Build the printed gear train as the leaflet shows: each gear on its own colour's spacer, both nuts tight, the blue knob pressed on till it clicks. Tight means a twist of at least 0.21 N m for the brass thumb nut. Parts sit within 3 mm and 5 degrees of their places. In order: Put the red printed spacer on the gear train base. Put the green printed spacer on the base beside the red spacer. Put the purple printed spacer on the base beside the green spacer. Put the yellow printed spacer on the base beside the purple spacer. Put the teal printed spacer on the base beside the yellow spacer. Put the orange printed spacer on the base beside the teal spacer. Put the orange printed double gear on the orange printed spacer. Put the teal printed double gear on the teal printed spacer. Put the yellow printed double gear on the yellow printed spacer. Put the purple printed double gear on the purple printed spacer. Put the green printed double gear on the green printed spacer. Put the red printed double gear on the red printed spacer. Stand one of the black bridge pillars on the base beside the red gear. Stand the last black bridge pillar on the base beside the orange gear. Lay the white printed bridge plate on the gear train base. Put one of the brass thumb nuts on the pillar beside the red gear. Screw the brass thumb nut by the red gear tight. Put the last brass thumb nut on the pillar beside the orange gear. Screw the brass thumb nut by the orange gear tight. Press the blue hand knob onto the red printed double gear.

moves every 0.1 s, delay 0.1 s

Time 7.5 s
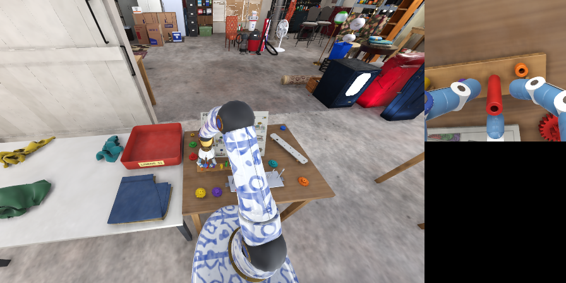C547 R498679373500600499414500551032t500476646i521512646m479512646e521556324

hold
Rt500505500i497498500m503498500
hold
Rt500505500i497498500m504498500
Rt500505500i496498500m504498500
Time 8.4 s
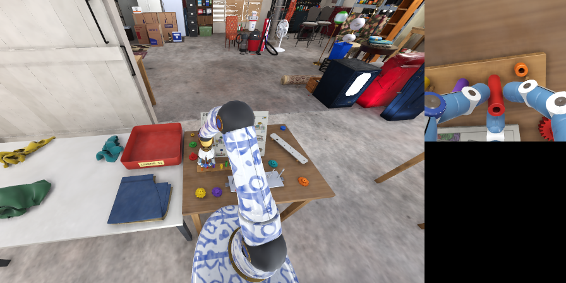C547 R498679373500600500414500551015t500486646i514509646m486508646e521556324

Rt500505500i496497500m504497500
Rt500502498i497498498m503498498
Rt500505496i493495495m507496495
Rt500508495i489493493m511494493
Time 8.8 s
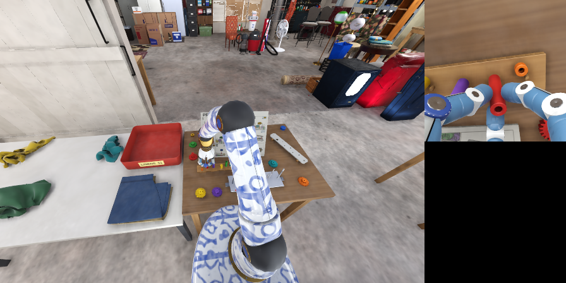C547 R498679373500600500414500551011t500488647i513508647m488507647e521556324

Ri490494494
Ri490495495
hold
hold
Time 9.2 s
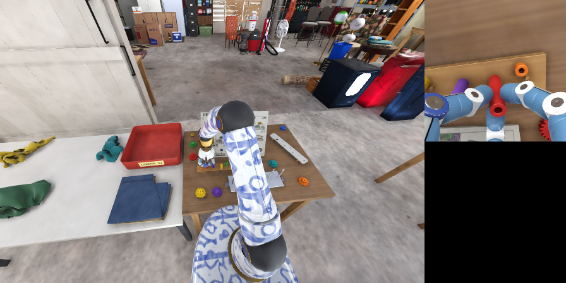C547 R498679373500600499414500551010t500489646i512507646m488507646e521556324

R500495500500503499500
R500490500500506500500
R500485500500507500500
R501480500500507500500
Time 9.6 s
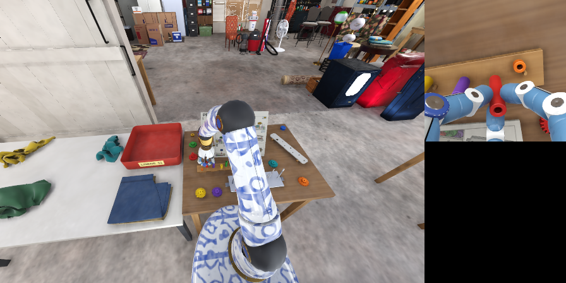C547 R498676373500600500417500556010t500489646i512507646m488507646e521555323

R501474500500507500500
R502470499500507500500
R507465498500507500500
R514463497499507500500
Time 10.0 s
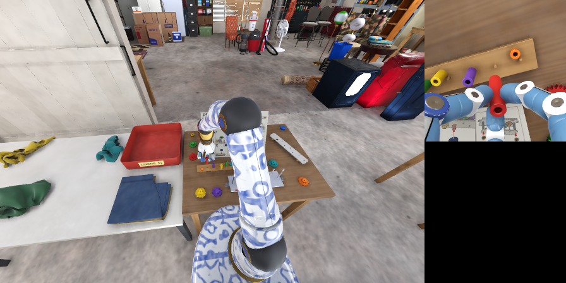C547 R499665373500600500423500564010t500489646i512507646m488507646e522549318

R528467495499507500500
R541475493499507500500
R552486491500507499500
R558494489500507499500
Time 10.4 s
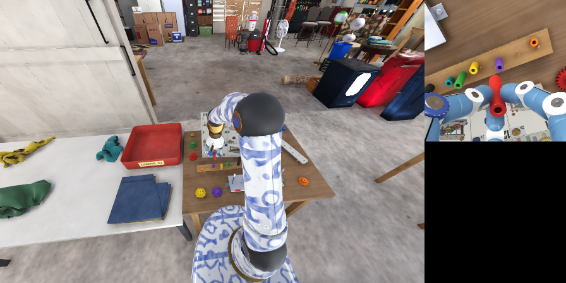C547 R513652371500600500431500572010t500489646i512507646m488507646e529542309

R561498488499507500500
R562499488499507500500
R562500488500507499500
R563500488500507499500
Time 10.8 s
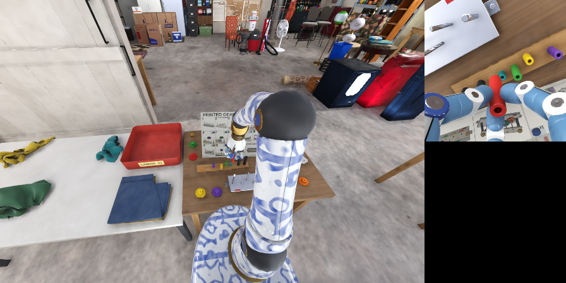C547 R538652366499600500438500579010t500489646i512507646m488507646e538538303

R563500488499507499500
R562500488499507499500
R562500488500507499500
R560500489500507499500
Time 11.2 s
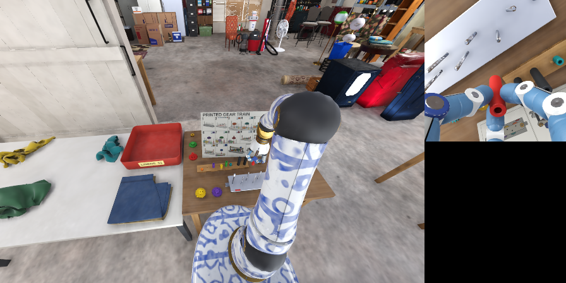C547 R565652361499600499447500585010t500489646i512507646m488507646e546537301

R554500490500507499500
R546500491500507499500
R534500493500507499500
R523499496500507499500
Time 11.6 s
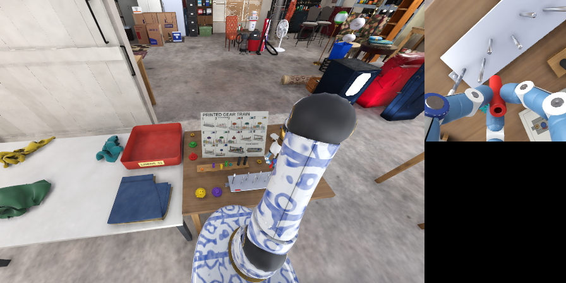C547 R587652357500600500456500590010t500489646i512507646m488507646e553539302

R511499498
R503500499
hold
Ri489496495
hold
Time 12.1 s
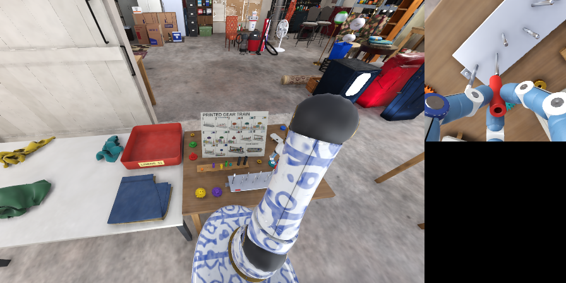C547 R591652356500600500461501592010t500489646i512507646m488507646e555539303

hold
hold
R499500501
hold
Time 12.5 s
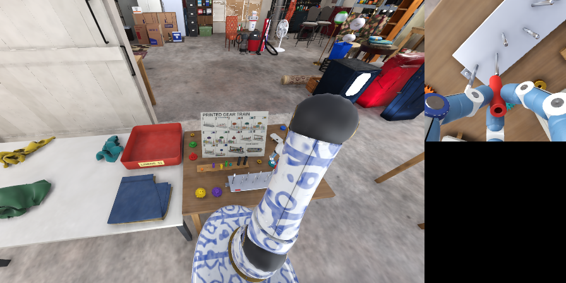C547 R591652356500600500460501592010t500489646i512508646m488507646e555539303

hold
hold
R500501499501500501500
R500503498502500502500
R501505498503500503500
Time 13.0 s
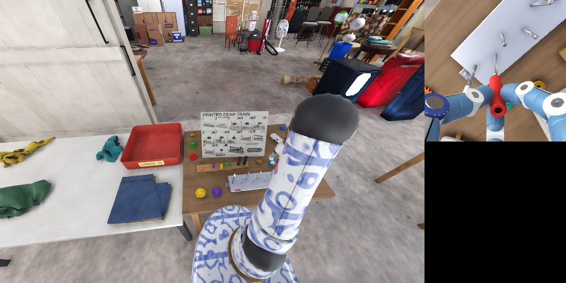C547 R591652356499600500460499592010t500489646i512508646m488507646e555539303

R501505498503500503500
R500505499
R500505500
R500506500
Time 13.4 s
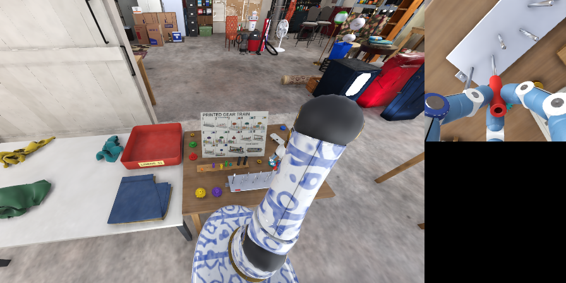C547 R591654356496600504461495592010t500489646i512508646m488507646e557539302

R500506500
R500504499
hold
R500500500
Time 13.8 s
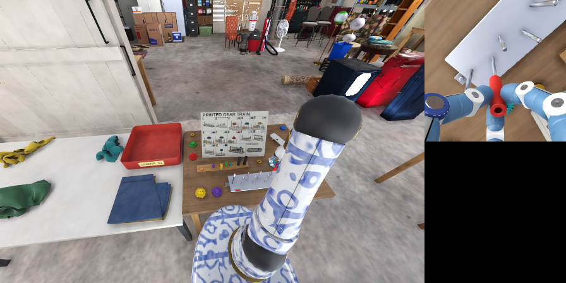C547 R591657356496600503461495592010t500489646i512508646m488507646e558540304

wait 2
R500507500
R500515500t500506497i489494494m510496495
R500523500
R500527500
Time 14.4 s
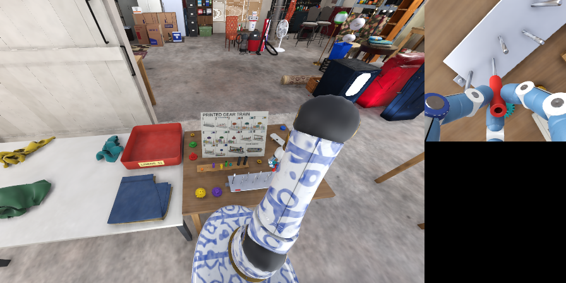C547 R591660356496600503460495592010t500489646i512508646m488507646e558541305

R500529500
R500528500
R499524500
R499519499
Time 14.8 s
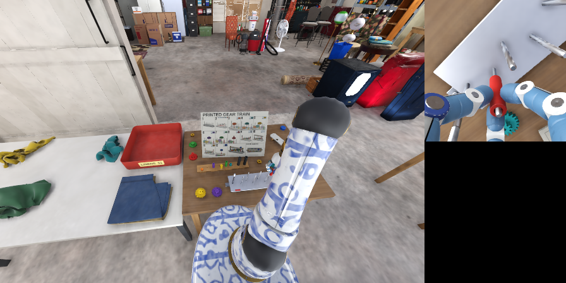C547 R591672356496600503460496592010t500489646i512507646m488507646e562546312

R500513499
R500509500
R500504500
hold
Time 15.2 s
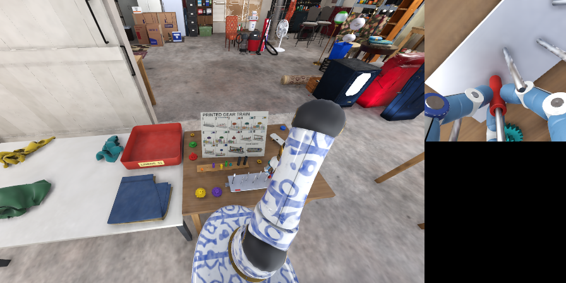C547 R591678356496600503461495592010t500489646i512507646m488507646e565549315

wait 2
R500499500t500503499i494498498m505498498
Rt500501500i499500500m501500500
R500498500t500499500i501500500m499500500
R500497500t500498499i501501499m499501499
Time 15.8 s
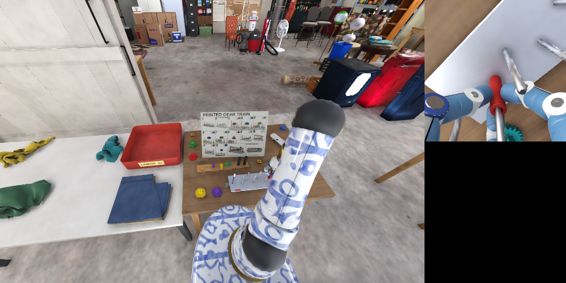C547 R591678356496600504460495592011t500488646i513508646m488508646e565549315

R500494500t500498499i502501499m498501499
R500491500t500497500i502501500
R500485500t500491501i507504501m493504501
R500480500500499500500t500491501i505503501e489491491
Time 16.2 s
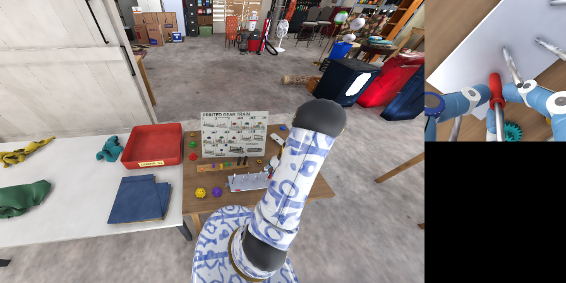C547 R591676356496600504460495592016t500486646i515509646m486508646e564548314

R500475500500494500500i504502500e489489488
R497471501499488500500t500497500
R488474504499481499500
R475480509499476499500
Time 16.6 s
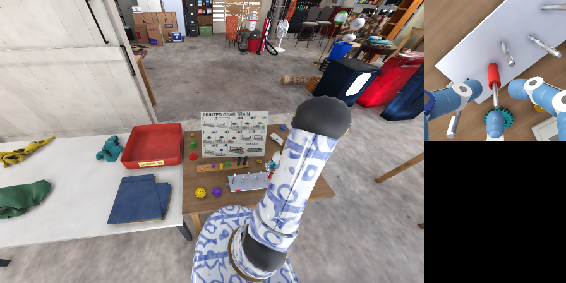C547 R590666356496600503453495588031t500477647i520511646m480512647e560544309

R462490513499473499500
R453497516499473499500
R446499519499473500500
R442500520499473500500
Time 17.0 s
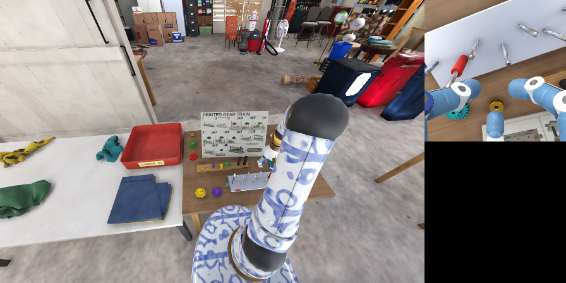C547 R575660361497600501423497564031t500476646i520511646m479512647e554541307

R440500521500472499500
R440500521500472499500
R441503519500473500500
R444507519500473500500
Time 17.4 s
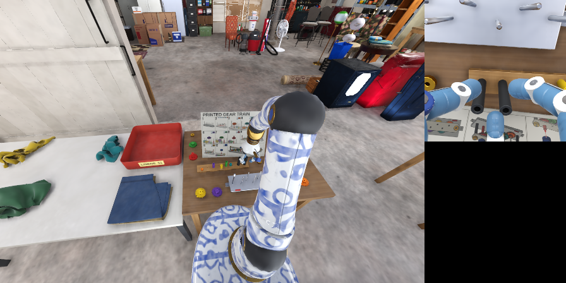C547 R551660369499600499404499528031t500476646i520512646m479512647e546542310

R454517516501473500500
R466525511501473500500
R478524507501473500500
R486517505501474499500
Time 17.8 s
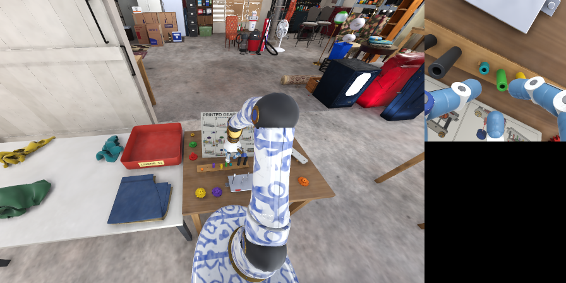C547 R531667375500600498401500488031t500476646i520512646m479512647e541548319

R493509502501484500500
R498502500501495500500
hold
hold
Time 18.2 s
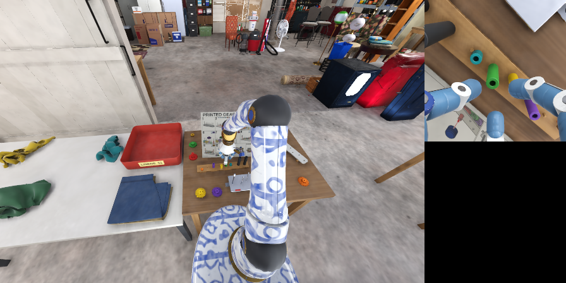C547 R527672377501600499407501464031t500476646i520512646m479512647e540550322

hold
hold
R501500500
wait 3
R501506499
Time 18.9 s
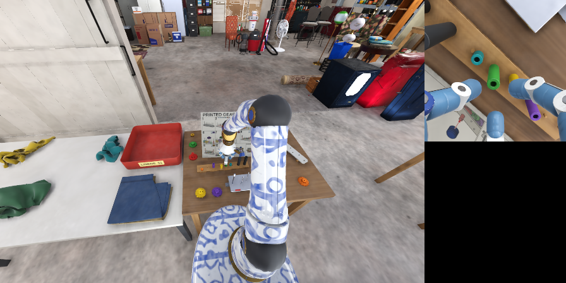C547 R527672377501600500407501464031t500476646i520512646m479512647e540550322

R502513499
R503518500500500501500
R502519500
R501515500
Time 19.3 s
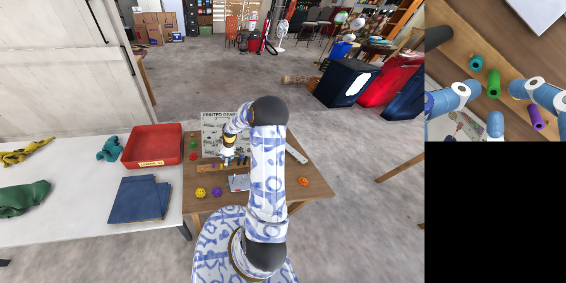C547 R528676377501600500407500464031t500476646i520512646m479512647e541553325

R500510500
R500505500
hold
hold
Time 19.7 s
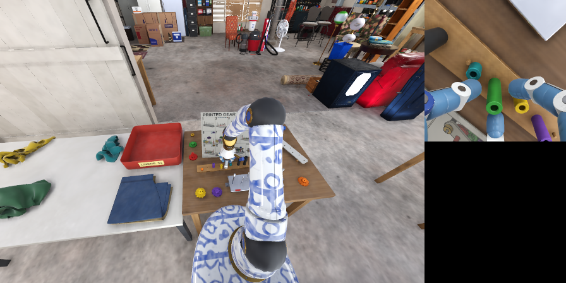C547 R528681377500600500407500464031t500476646i520512646m479512647e541555327

hold
Rt500505500i496498500m505497500
R500499500
Rt500505500m505497500
Rt500505500i496498500m505497500
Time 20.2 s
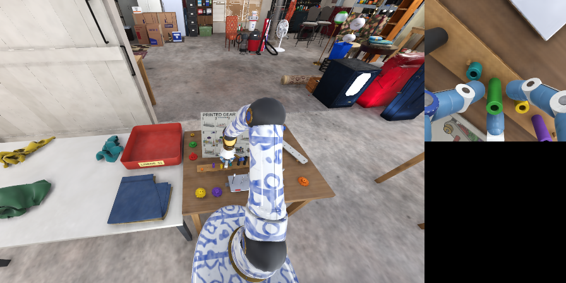C547 R528681377500600500407500464023t500481647i517510646m483510647e540555327

Rt500505500i496498500m505497500
Rt500505500i496498500m505497499
Rt500505500i496498500m505497499
Rt500499500i496498500m501499500
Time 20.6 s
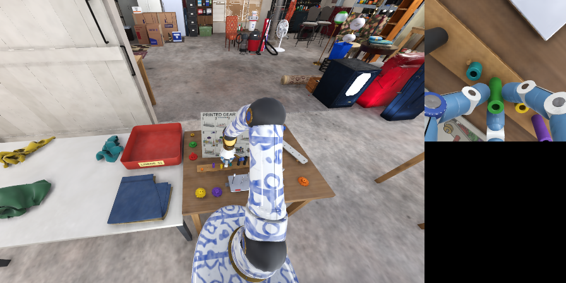C547 R528681377500600500407500464013t500486647i514508646m488507647e540555327

Rt500502499i498499499m503498499
Rt500506497i495497497m507496496
Rt500508497i494496496m509495495
Ri493496496
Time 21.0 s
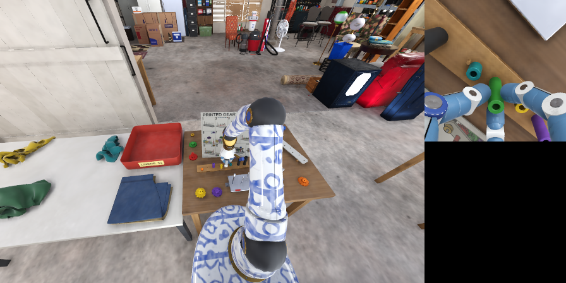C547 R528681377500600500407500464011t500487647i512507646m489507647e540555327

Rt500506497
hold
hold
R500495499499504500500
R500489499499509500500
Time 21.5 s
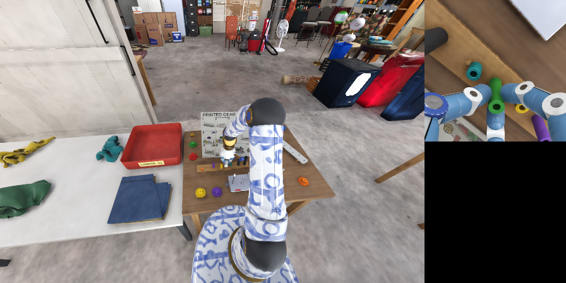C547 R528681377500600500406500465010t500487646i512507646m489507647e540555327

R500483500500511500500
R500478500500512500500
R500472500500512500500
R502466499500511500500
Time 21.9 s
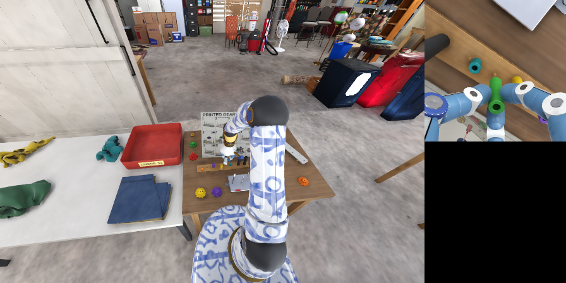C547 R528673376500600499402500481010t500487646i512507646m489507647e540551323

R509462495500511500500i492495496m508494495
R518462491499511500500t500507496i491494495m510494494
R531469485499511500500t500508496i490494494m511493494
R543478479499512500500m510494494
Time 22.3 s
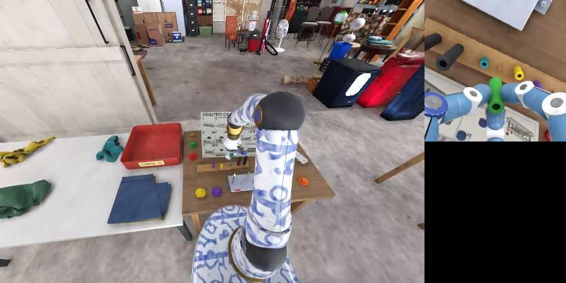C547 R534657374500600500400500497010t500487646i512507646m489506646e541544313

R553489473499512500500
R560496470499511500500
R563500469499511500500t500507497i492495496m508494495
R561502470500511500500t500508496i491495495m509494494
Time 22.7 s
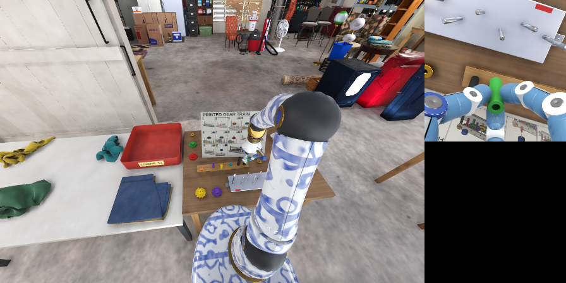C547 R556653362499600499401500514010t500487646i512507646m489506646e547538302

R554503473500511499500m510494494
R545504478499511499500
R534505484499512499500i490494495m510494495
R523505489499511500500t500507497i492495496m508495496
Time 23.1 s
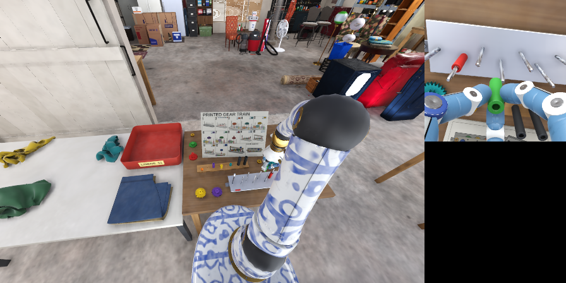C547 R578655352499600499405499531010t500487646i512507646m490506646e553537298

R511503494500507500500t500506497i493496496m507495496
Rt500506498i494496497
R500499500500500499500
Rm507496496
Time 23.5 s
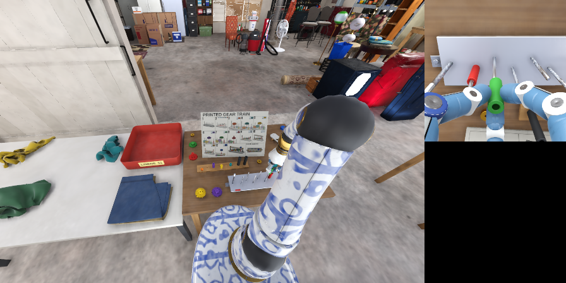C547 R582656350499600499408499539010t500487647i512507646m489506646e555537298

hold
R500501500
R500503501498500499500
R500504502497500498500
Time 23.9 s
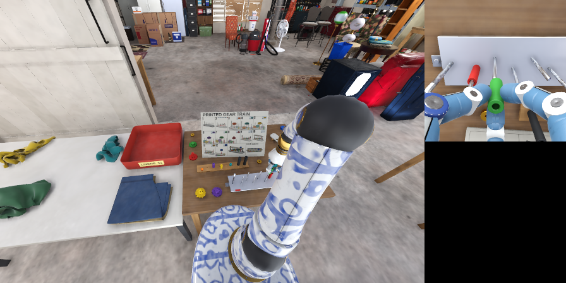C547 R582656350500600499408500539010t500487647i513507646m489507646e555537298

R500505502498500497500
R500506500
R500506500
R500505500
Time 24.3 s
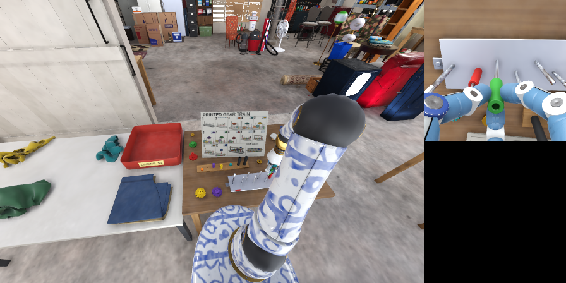C547 R583658350503600496408504538010t500487647i513507646m489507646e555538300

R499505500
R499504500t500506497m506495497
hold
hold
